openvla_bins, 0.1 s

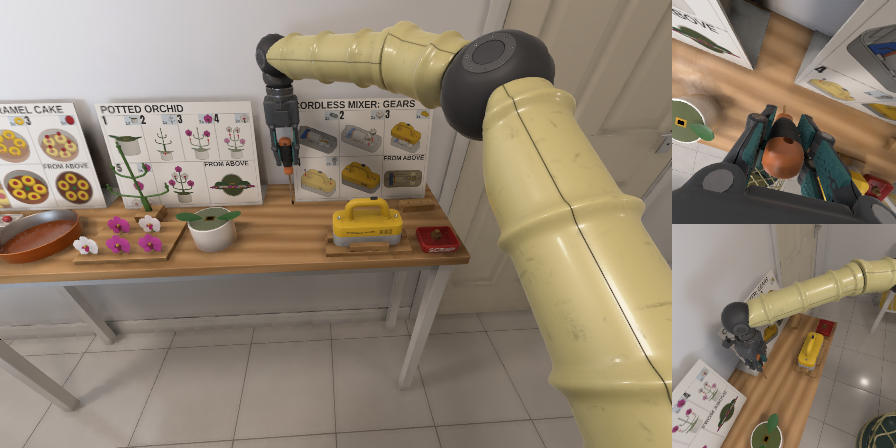R -132 -184 776, 0 79 61, 99 -9 12, 30. Camera 516, 0 -79 -61

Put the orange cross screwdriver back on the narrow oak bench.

126 132 131 128 126 128 49
